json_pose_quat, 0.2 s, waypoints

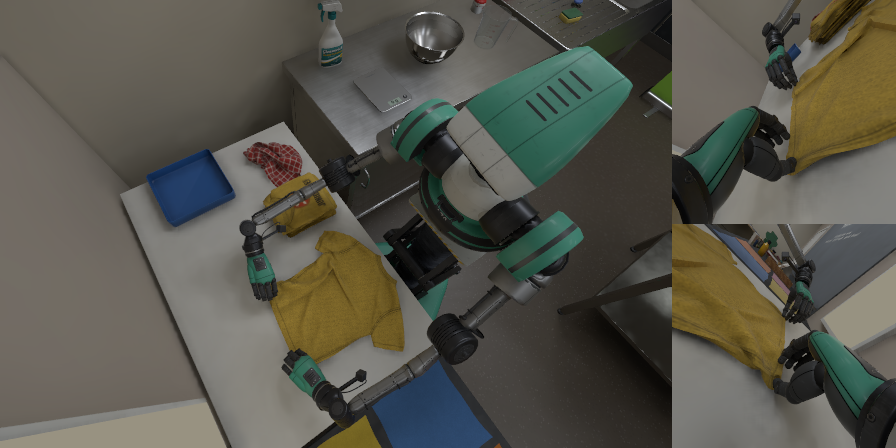R 600 -157 841, 18 34 -92, 11 93 36, 24, tips 15 29 124, 21 69 126, 4 69 125, -12 69 121, -27 71 109. L 630 88 843, 17 -34 -92, -9 93 -36, 29, tips 15 -25 124, 21 -69 125, 4 -69 125, -12 -69 122, -28 -72 109. Base. Camera 613 160 1916, -28 -34 -90, -83 55 5
{"right": {"position": [0.600, -0.157, 0.841], "rotation": [0.081, 0.069, 0.978, 0.177], "gripper": 0.024, "thumb": [0.015, 0.029, 0.124], "index": [0.021, 0.069, 0.126], "middle": [0.004, 0.069, 0.125], "ring": [-0.012, 0.069, 0.121], "little": [-0.027, 0.071, 0.109]}, "left": {"position": [0.630, 0.088, 0.843], "rotation": [0.076, -0.062, 0.979, -0.179], "gripper": 0.029, "thumb": [0.015, -0.025, 0.124], "index": [0.021, -0.069, 0.125], "middle": [0.004, -0.069, 0.125], "ring": [-0.012, -0.069, 0.122], "little": [-0.028, -0.072, 0.109]}, "base": [0.000, 0.000, 0.000]}

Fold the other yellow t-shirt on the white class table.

{"right": {"position": [0.601, -0.158, 0.836], "rotation": [0.077, 0.070, 0.979, 0.174], "gripper": 0.042, "thumb": [0.015, 0.012, 0.126], "index": [0.021, 0.069, 0.125], "middle": [0.004, 0.069, 0.126]}, "left": {"position": [0.630, 0.089, 0.836], "rotation": [0.075, -0.059, 0.979, -0.179], "gripper": 0.044, "thumb": [0.014, -0.009, 0.125], "index": [0.021, -0.069, 0.126], "middle": [0.004, -0.069, 0.126]}}
